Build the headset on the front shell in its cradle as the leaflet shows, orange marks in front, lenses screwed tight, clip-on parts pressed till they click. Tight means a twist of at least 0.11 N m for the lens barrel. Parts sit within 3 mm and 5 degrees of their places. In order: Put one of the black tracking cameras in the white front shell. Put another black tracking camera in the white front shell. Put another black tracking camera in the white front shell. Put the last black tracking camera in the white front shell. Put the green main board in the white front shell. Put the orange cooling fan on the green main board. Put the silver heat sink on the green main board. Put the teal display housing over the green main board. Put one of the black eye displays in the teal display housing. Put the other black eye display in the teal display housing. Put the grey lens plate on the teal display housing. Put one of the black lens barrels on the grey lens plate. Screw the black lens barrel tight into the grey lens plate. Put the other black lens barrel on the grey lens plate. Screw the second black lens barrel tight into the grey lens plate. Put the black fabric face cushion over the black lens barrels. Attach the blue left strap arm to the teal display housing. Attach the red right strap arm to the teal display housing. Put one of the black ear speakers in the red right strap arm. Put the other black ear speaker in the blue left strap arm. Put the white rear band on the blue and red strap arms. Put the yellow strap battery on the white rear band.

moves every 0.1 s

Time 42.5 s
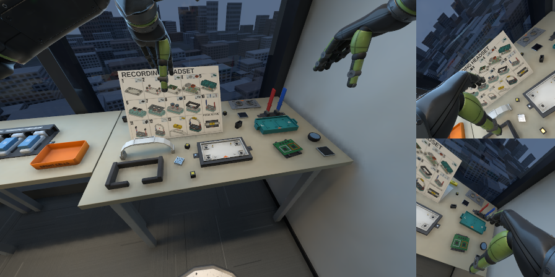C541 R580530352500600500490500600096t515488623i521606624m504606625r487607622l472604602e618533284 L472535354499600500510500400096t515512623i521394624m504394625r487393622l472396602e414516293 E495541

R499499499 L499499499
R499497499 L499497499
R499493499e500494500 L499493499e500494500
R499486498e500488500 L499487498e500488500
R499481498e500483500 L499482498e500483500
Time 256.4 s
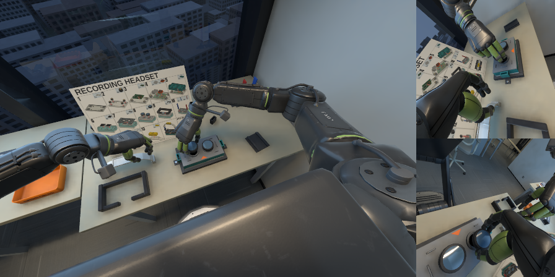C558 R484630326501600500437501423044t515517624i524575625m506575625r490543556l478542551e569577329 L442621311499600500435500424026t515474624i524432625m506433625r490460566l479461560e372563240 E480558

R501500499500500501500
hold
R500499500
hold
R501499499
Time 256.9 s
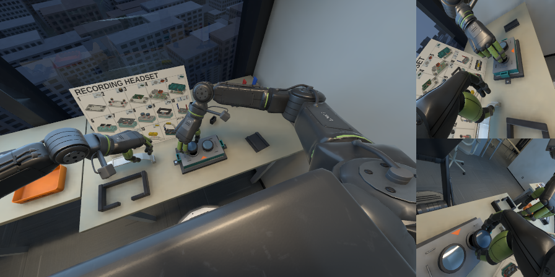C558 R484630326500600500437500423044t515517624i524575625m506575625r490543556l478542551e569578329 L442621311499600500435500424026t515474624i524432625m506433625r490460566l479461560e372563240 E480558

R502501497
R502504496
R502505497
R502504498
R501504499
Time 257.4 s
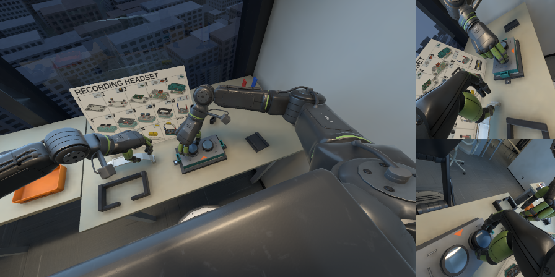C558 R484633325500600500437500423044t515517624i524575625m506575625r490543556l478542551e569579329 L442621311499600500435500424026t515474624i524432625m506433625r490460566l479461560e372563240 E480558

R501504499
R500503499
R500503499
hold
hold
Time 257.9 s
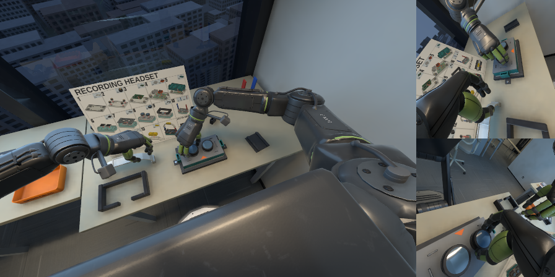C558 R484635325500600500437500423044t515516624i524575625m506575625r490543556l478542551e569580328 L442621311499600500435500424026t515474624i524432625m506433625r490460566l479461560e372563240 E480558

R501500500501521500500t501511498
R501501500501542500500t501515498i499493499m500494499
R501500500500549501500
R501500499500548501500e527515481
R501500499500548501500e518534472
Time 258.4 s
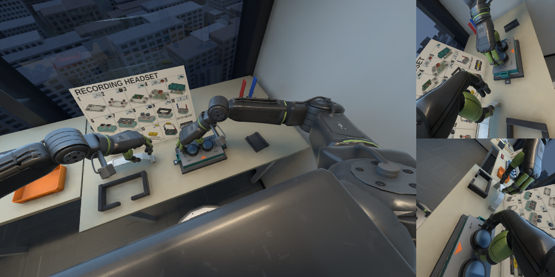C558 R484635325500600501401500487043t515517624i524575625m506575625r490543556l478542551e581582323 L442621311499600500435500424026t515474624i524432625m506433625r490460566l479461560e372563241 E480558

R501500500500549501500m500493498e509537471
R501501500500549500500 L500499499
R501501499500550500500
R501500499501551500500
R501500500501551500500
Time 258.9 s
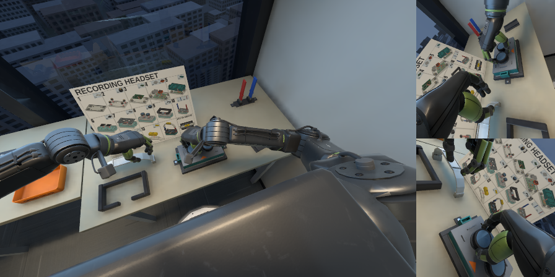C558 R484635326500600500430500571043t515517624i524575625m506575625r490543556l478542551e579601310 L442621311499600500435500424026t515474624i524432625m506433625r490460566l479461560e372563241 E480558

R501500500500551500500
R501500499500550500500t501512498i500494499m500494499
R501500499501534500500t500505500i500498500m500498500
R501499499t500499500i500501500m500501500
R501495500500484499500t501497500i500503500m500503500
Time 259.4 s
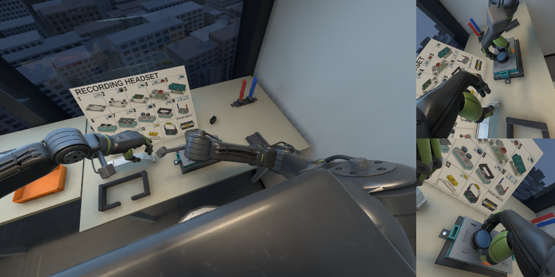C558 R485635326499600501481499598045t514516624i524576625m506576626r490543556l478542551e563613303 L442622311499600500435500424026t515474624i524432625m506433625r490460566l479461560e372563241 E480558

R501490500500459499500t501496500i500505500m500504500e536475520
R501490500500448500500t501495500i500505500m500505500r500498504l500499503
R501495499500445500500t500497500
R501498499500445500500t500499500r500498507l501498506
R500498499500446501500r500500504l500499503e521462521
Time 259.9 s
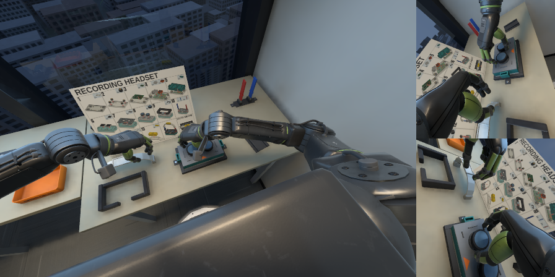C558 R484632325501600501407501536056t515511624i524581625m506582626r490541562l478540555e581597313 L442621311499600500435500424026t515474624i524432625m506433625r490460566l479461560e372563240 E480558

R500498499499448501500r500500504e509455528
R500498500499450501500l500500502e498451532
R500498501500453501500r500500502e487461528
R500498501500455501500r500500502
R500498499500455500500l501500502
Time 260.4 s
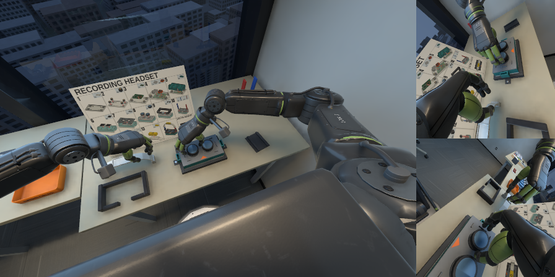C558 R484632325500600501414500449056t515511624i524582625m506582626r490541565l478540558e578577326 L442621311499600500435500424026t515474624i524432625m506433625r490460566l479461560e372563240 E480558

R500498499500451500500r500499501
R500499499500447500500
R500499499500445500500e451495511
R500499498500445500500
R501499499501445499500e450488507
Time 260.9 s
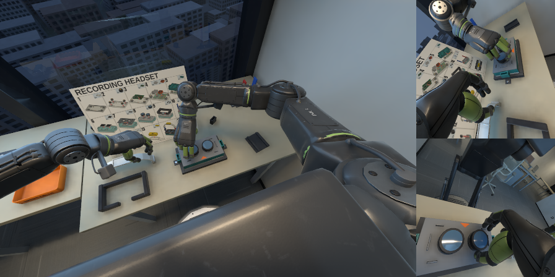C558 R484632325499600500486500401056t515511624i524582625m506582625r490540566l479540559e556576332 L442622310499600500435500424026t515474624i524432625m506433625r490460566l479461560e372563240 E480558

R501500499501444499500
R501503499501444499500e454487501
R502508499501447499500t500505500i500495500m500495500e461483500
R502507500501466500500e476486500
R501503500500487500500t500505500i500495500m500495500e490496499
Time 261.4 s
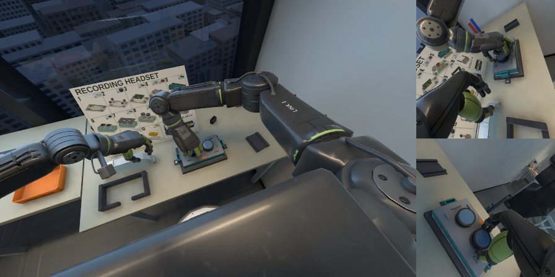C558 R484635325499600501571501430047t515515624i524578625m506577626r490540566l479540559e536569333 L442621311499600500435500424026t515474624i524432625m506433625r490460566l479461560e373563240 E480558

Rt500504500i500495500m500495500
Rt500504500i499500500m500495500
Rt500500499i500499500m500499500
Rt501506499i500497499m500498499r500500499
Rt501511498i500493499m500495498r500500497l500500497
Rt501515498i499492499m500493498
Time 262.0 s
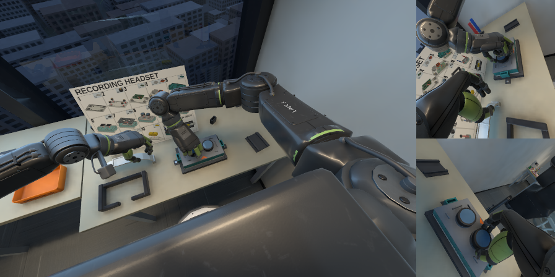C558 R484635325500600500572501430044t515517624i524576625m506575625r490540565l479540559e535569333 L442621311499600500435500424026t515474624i524432625m506433625r490460566l479461560e372563240 E480558

R502500500t501514498r500500497
R503500500t501514498i499492499m500492498r500500497l501501498
Rl501501498
R503500500r500500497l500501498
Rl500500498
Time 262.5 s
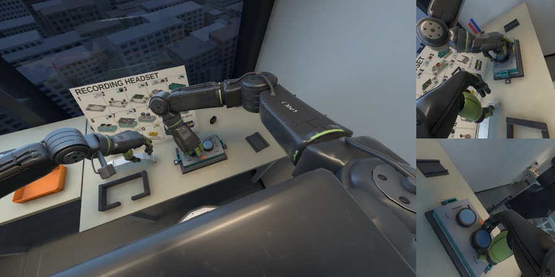C558 R485635325499600500571501430043t515517624i524575625m506574625r490540560l479541554e535569333 L442621311499600500435500424026t515474624i524432625m506433625r490460566l479461560e373563240 E480558

Rr500501497l500500498
R502500500500503500500
R502500500500521500500t502515498r500501498l500501498
R501501500500542500500
R501501500500553501500r499501499e536508502
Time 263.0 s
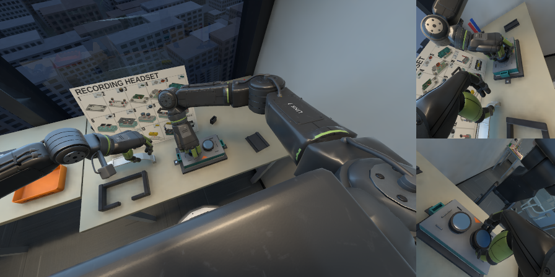C558 R485635325500600501537501407043t514517624i524575625m506574625r490541557l478541552e541571333 L442621311499600500435500424026t515474624i524432625m506433625r490460566l479461560e373563241 E480558

R502501500500556501500
R502501500500556500500
R502501500500556500500r500501499l500500499e549504495
R502501500500556501500
R502501500500555501500
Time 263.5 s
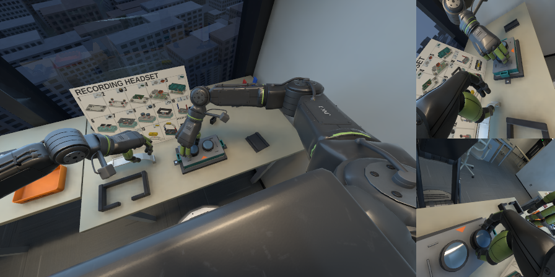C558 R484635325500600501439501421043t514517624i524575625m506574625r490542556l478542551e566573332 L442622311499600500435500424026t515474624i524432625m506433625r490460566l479461560e372563240 E480558

R502501500499551501500e540497490
R502501500499545501500
R502501499500542501500e525501490
R502501498500541501500e522515485
R502501498500541501500e517531479
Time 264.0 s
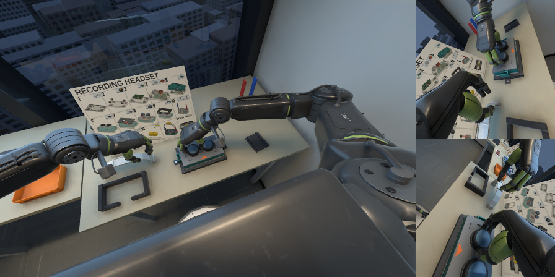C558 R485635326500600501400500492043t514518624i524575625m506575625r490543556l478542551e582574326 L442622311499600500435500424026t515474624i524432625m506433625r490460566l479461560e372563240 E480558

R501501498500543500500e509546473
R501501498500549500500e499551470
R502501499500553501500
R501501499500555501500
R501500499500556500500
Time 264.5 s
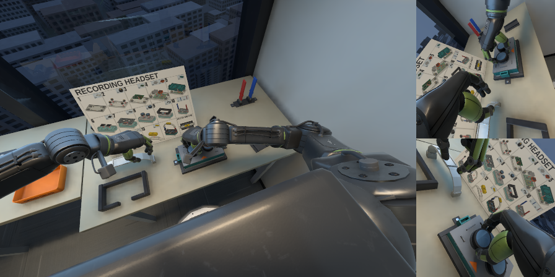C558 R485635326499600500435500576043t515517624i524575625m506574625r490543556l478542551e579597313 L442622311499600500435500424026t515474624i524432625m506433625r490460566l479461560e372563241 E480558

R501500499500557500500
R501500499501546500500t502508499i499496499m500496499
R501499499501524500500t500501500i500499500m500499500
R500497500500497500500t500498500i500502500m500502500
R500492500500469500500t500497500i500504500m500504500e526480515
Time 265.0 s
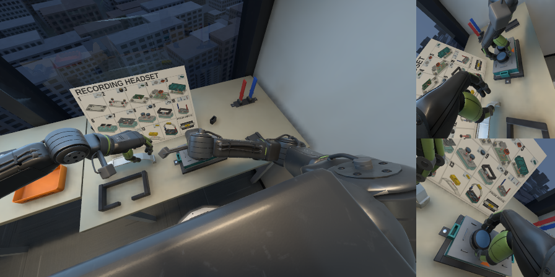C558 R485635326499600500469500595047t515515624i524577625m506576625r490543556l478542551e566608307 L442622311499600500435500424026t515474624i524432625m506433625r490460566l479461560e373563241 E480558

R501489500501451500500t500495500i500506500m500507500r500499502l500499501e542467520
R502493499501445500500r500499504l500499503e543463517
R501497499500446500500t500498500i500502500l501498506
R500498499499448500500r500499506
R499498499499451501500t500501500l500500502e511464518
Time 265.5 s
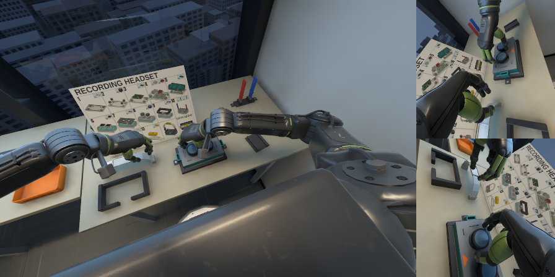C558 R485632325501600500404501527056t515511624i524582625m506582625r490541562l479539556e583590317 L442621311499600500435500424026t515474624i524432625m506433625r490460566l479461560e372563240 E480558

R499498500500454501500r500501503l500500502
R500498501500455501500r500500502
R500498499500455501500r500500502
R500498499500454501500l501500502
R500499499500451500500r500499501
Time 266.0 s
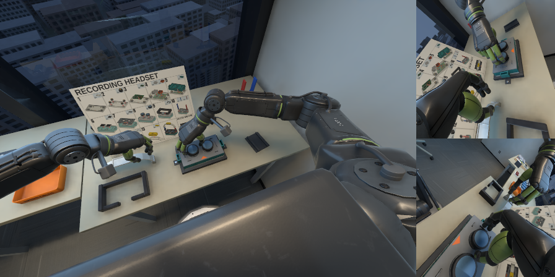C558 R485632326500600501412500452055t515512624i524582625m506582625r490541565l478539558e578580325 L442622311499600500435500424026t515474624i524432625m506433625r490460566l479461560e372563240 E480558

R499499498500447500500
R499499498500445500500
R500499498500445500500
R501499499500445500500e450489510
R501499499501445499500
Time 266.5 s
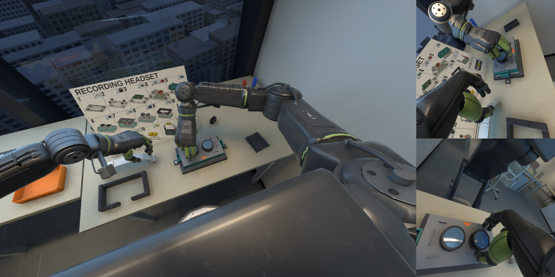C558 R485632325499600500505500400055t515512624i524582625m506582625r490540566l479539559e554578331 L442622310499600500435500424026t515474624i524432625m506433625r490460566l479461560e372563240 E480558

R501500499501445499500e454485504
R501506498501444500500e456476504
R502508499501453500500t500505500i500495500m500495500e465476503
R502505500501475499500e481488500
R502502500500493500500t500505500i500495500m500495500
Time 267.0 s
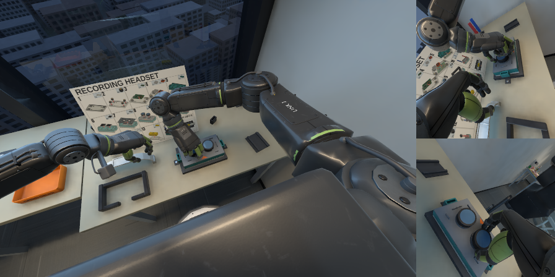C558 R485635325500600501571501430047t515515624i524577625m506578625r490540566l479539559e536569333 L442622311499600500435500424026t515474624i524432625m506433625r490460566l479461560e373563240 E480558

Rt500499500i500495500m500495500
Rt500499500i500495500m500495500
Rt500502500i499500500m500499500
Rt501509499i499499500m500499499r500500499l500500499
R500500499500508500500t501515498i499496499m500497498r500500497l500500497
